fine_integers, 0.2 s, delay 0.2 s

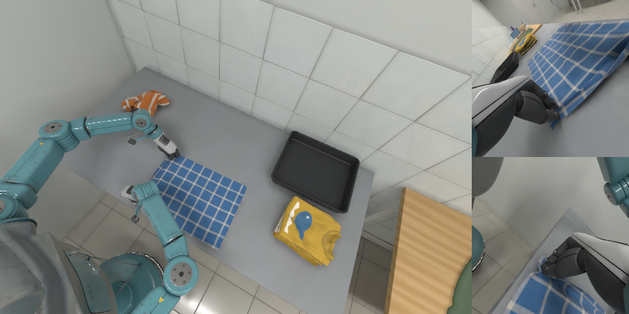R 391 185 795, 1 -2 -100, -41 91 -2, 0, tips 13 43 125, 21 49 125, 3 48 125. L 605 282 796, 0 1 -100, -42 91 1, 0, tips 15 -38 126, 22 -52 126, 4 -51 126. Base. Camera 489 -235 1692, 35 33 -88, 77 -63 7
39135,18493,79517,-6521,30630,-328,0,1299,4292,12485,2071,4881,12508,343,4751,12493,60487,28157,79587,6709,-30684,-152,0,1509,-3757,12567,2173,-5234,12620,387,-5131,12602,0,0,0

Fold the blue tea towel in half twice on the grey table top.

39289,18257,79117,-6523,30667,-389,0,1591,5419,12128,2008,4315,12290,402,4419,12335,60515,28079,78988,6693,-30636,-183,0,1592,-5332,12074,2061,-4378,12311,426,-4709,12418,-5,-6,0
